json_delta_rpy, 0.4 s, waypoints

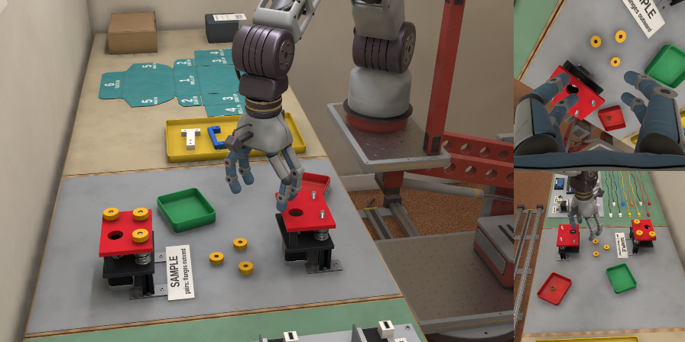R 683 484 939, 0 -1 -100, 70 -71 0, 78, tips 19 -50 147, 18 44 147, -18 43 147, -18 -43 147. Camera 839 1392 1502, -14 -86 -50, -99 16 0

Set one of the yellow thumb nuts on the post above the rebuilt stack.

{"arm": {"position": {"x": 49.9, "y": -5.2, "z": -9.2}, "rotation": {"roll": 0.1, "pitch": 0.2, "yaw": 38.6}, "grip": 0.39, "thumb": {"thumb_x": 0.0, "thumb_y": 13.1, "thumb_z": 0.0}, "index": {"index_x": 0.0, "index_y": -18.3, "index_z": 0.0}, "middle": {"middle_x": 0.0, "middle_y": -19.1, "middle_z": 0.0}, "ring": {"ring_x": 0.0, "ring_y": 18.6, "ring_z": 0.0}}}
